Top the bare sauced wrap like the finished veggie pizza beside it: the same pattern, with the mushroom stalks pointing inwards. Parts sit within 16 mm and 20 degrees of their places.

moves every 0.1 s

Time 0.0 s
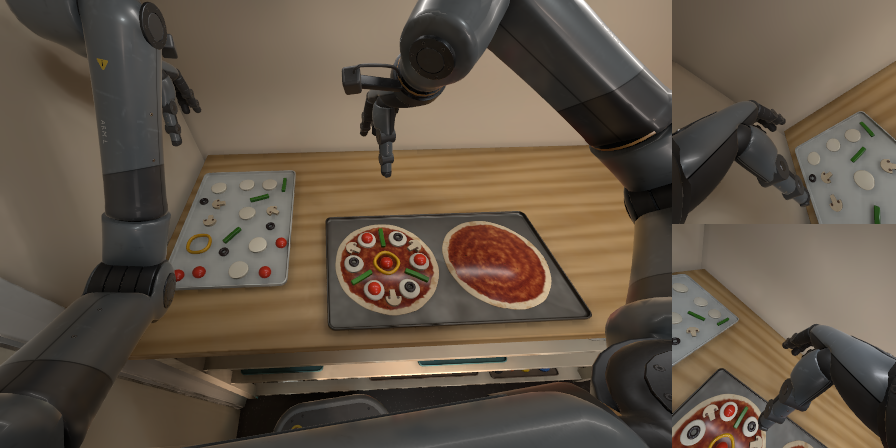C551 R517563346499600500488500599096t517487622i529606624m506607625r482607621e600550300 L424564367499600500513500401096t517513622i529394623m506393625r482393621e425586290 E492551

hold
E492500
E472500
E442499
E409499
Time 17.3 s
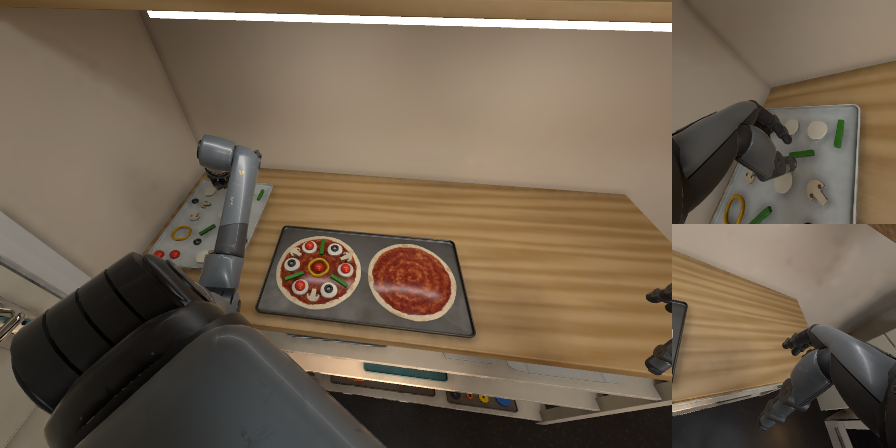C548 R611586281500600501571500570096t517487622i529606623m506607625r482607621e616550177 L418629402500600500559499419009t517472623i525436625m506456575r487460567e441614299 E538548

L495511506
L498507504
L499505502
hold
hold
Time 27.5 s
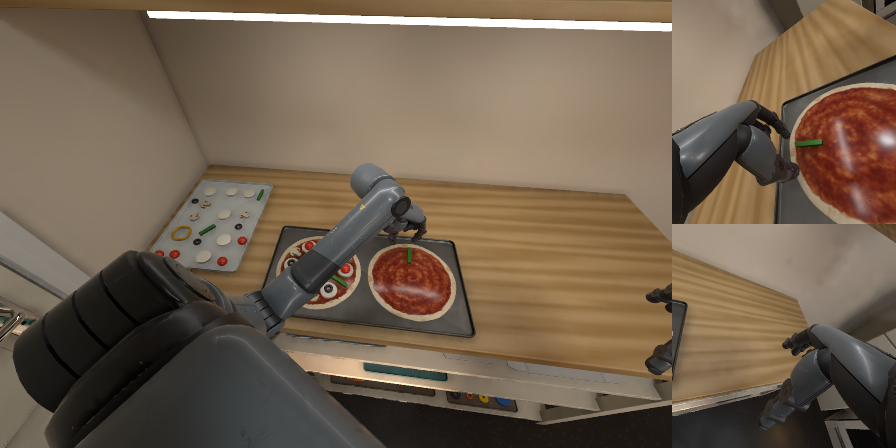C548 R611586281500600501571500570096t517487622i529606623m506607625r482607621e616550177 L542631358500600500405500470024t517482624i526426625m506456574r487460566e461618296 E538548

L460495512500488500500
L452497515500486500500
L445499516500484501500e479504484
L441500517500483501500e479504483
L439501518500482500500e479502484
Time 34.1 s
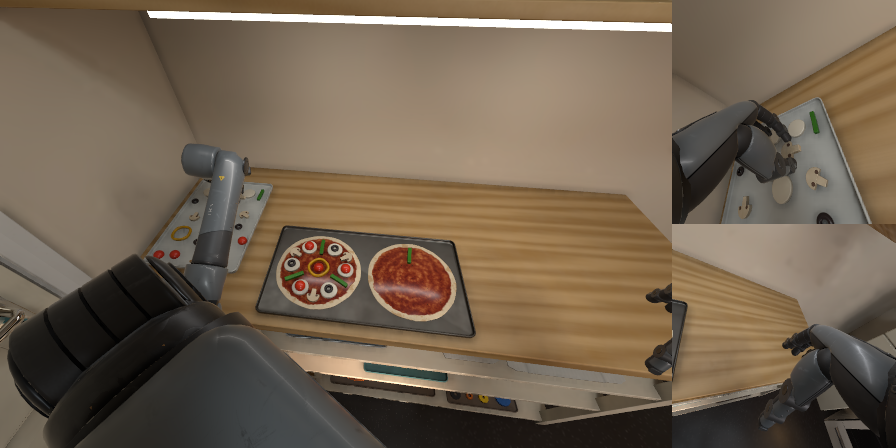C548 R611586281500600501571500570096t517487622i529606623m506607625r482607621e616550177 L426630400499600501516501401013t516473623i525433624m506455567r487459559e434614293 E538548

L564500488500509499500
L564500485500509499500
L564500483499509500500
L563500481499509500500
L562500478500510499500
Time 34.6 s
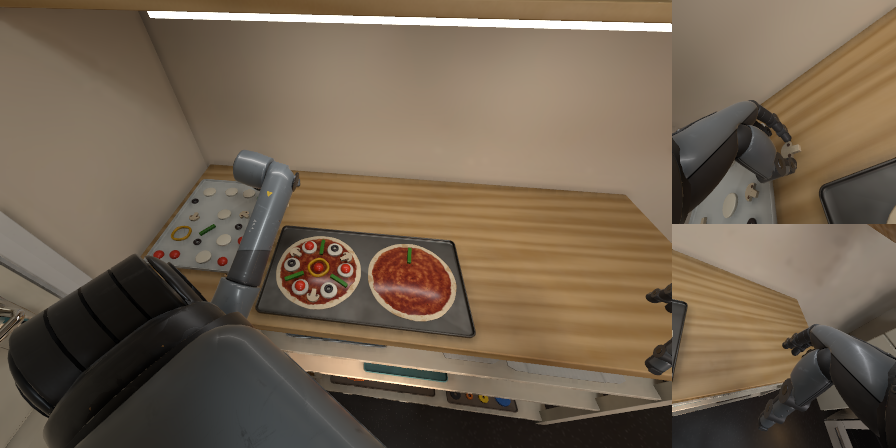C548 R611586281500600501571500570096t517487622i529606623m506607625r482607621e616550177 L461630391499600501499500400013t516473623i525433624m506455567r487459559e445619287 E538548

L561499476500510499500e508505488
L559500473500509500500e501503491
L558500471499509500500e502502492
L557500469499509499500e497500495
L556500467500509499500e500501495
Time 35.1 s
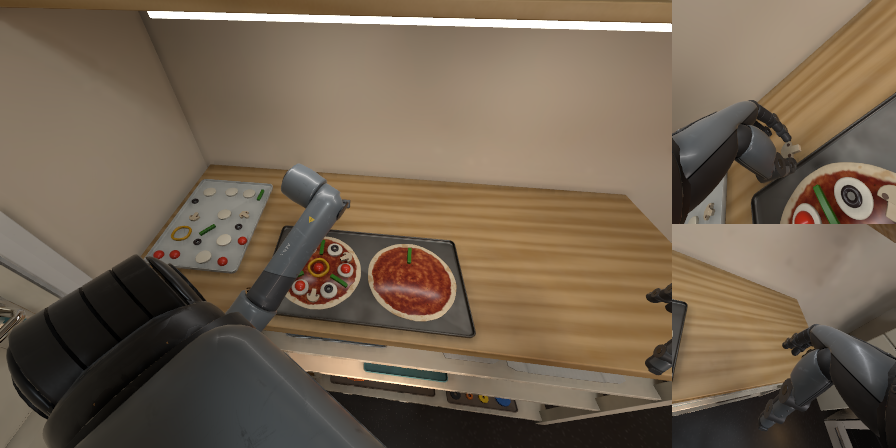C548 R611586281500600501571500570096t517487622i529606623m506607625r482607621e616550177 L493631375499600501481501402013t516473623i525433624m506455567r487459559e447621282 E538548

L555500465500509499500e507503494
L554499464500509499500e505501498
L550501464499509499500e501500501
L543503465499508500500e504501499
L536506469499507500500
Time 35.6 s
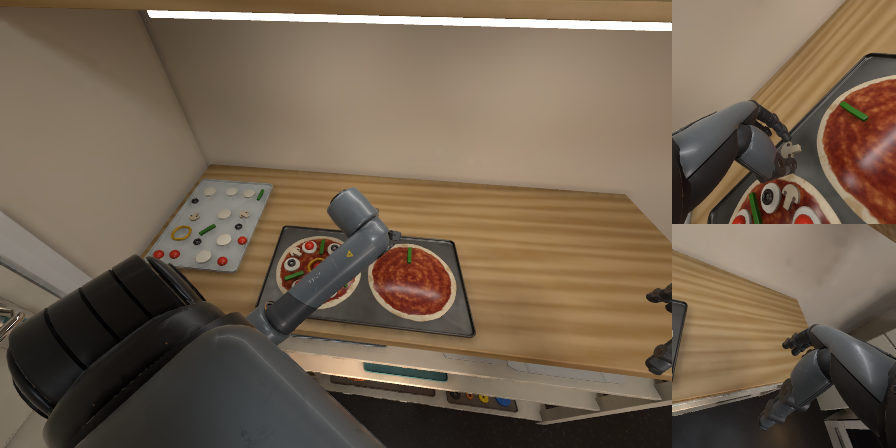C548 R611586281500600501571500570096t517487622i529606623m506607625r482607621e616550177 L520631355499600501466500406013t516473623i525433624m506455567r487459559e449621280 E538548

L530507475500506499500
L522509481500505499500e499500499
L514511487e495499501
L507509493499502500500
L502507498
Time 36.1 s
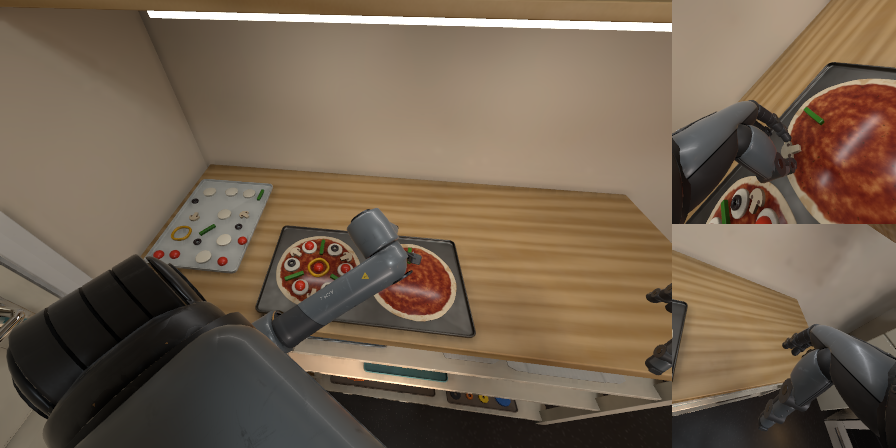C548 R611586281500600501571500570096t517487622i529606623m506607625r482607621e616550177 L529636347500600500460500408013t516473623i525433624m506455567r487459559e450622279 E538548

L500504500500501500500t502495499m500500499r500499500
hold
hold
L499504500
L498508499
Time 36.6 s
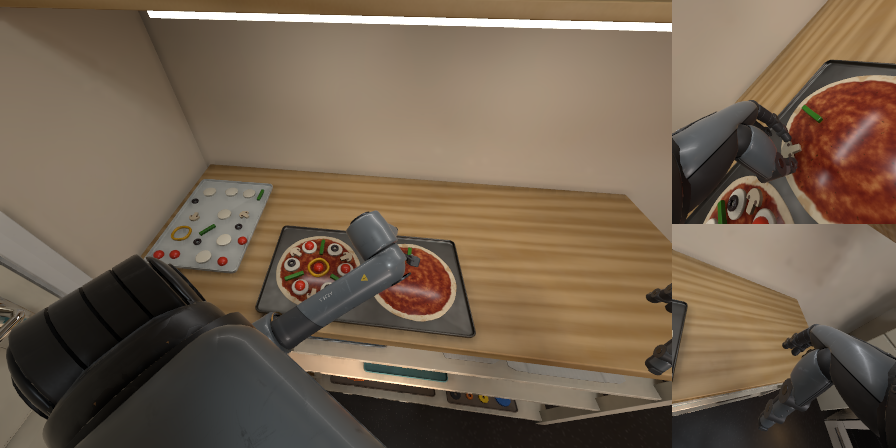C548 R611586281500600501571500570096t517487622i529606623m506607625r482607621e616550177 L529638347500600500459500409013t517473623i525433624m506455566r487458559e449622279 E538548

L499508499
L500506500
L500503500
hold
hold
Lt500498500i500502500
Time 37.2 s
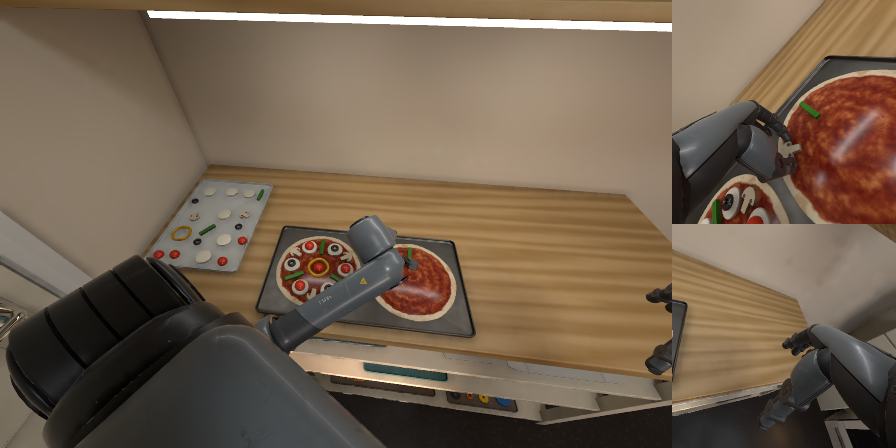C548 R611586281500600501571500570096t517487622i529606623m506607625r482607621e616550177 L529640347500600500459500409013t517473623i525433624m506455566r487458559e448622278 E538548

L500499500t500501500i500501500
L500498500i500499500
L500498500t500502500i500498500
L500496500t500502500i500497500
L500493500t500503500i500497500
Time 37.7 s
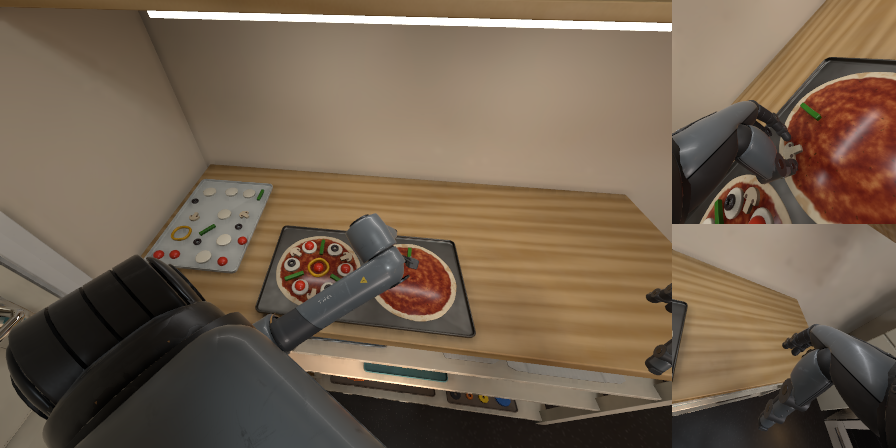C548 R611586281500600501571500570096t517487622i529606623m506607625r482607621e616550177 L529639347500600500459500409017t517476623i526430625m506455566r487458559e448622278 E538548

L500490500t500507500i500495500m500501503r500501503
L499488500m500500505r500501505
L498488501500499500500t500505500i500496500m500500506r500501505
L496488503500497500500m500500506r500501504
L489490508500494500500r500501503
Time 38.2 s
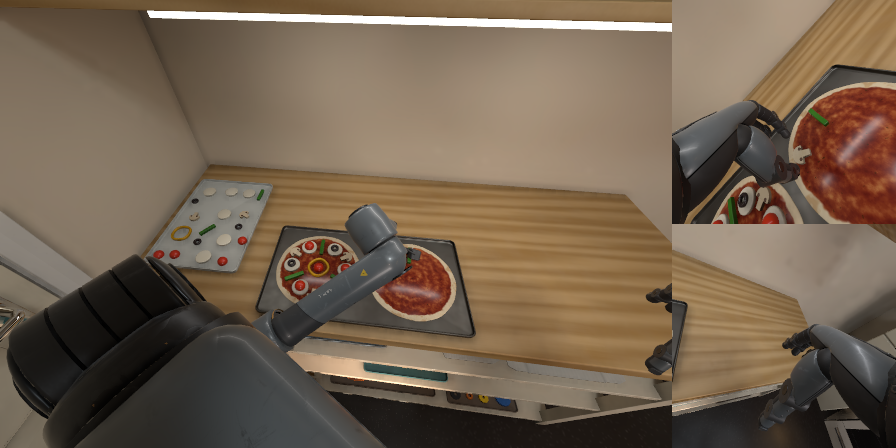C548 R611586281500600501571500570096t517487622i529606623m506607625r482607621e616550177 L527633348500600500462500407026t517483623i526424625m506456573r487460565e450622279 E538548

L480492514500490500500
L471494521500486500500m500500501
L464496525500483500500r500500501
L457498528500480500500
L450499531500477500500e494499503
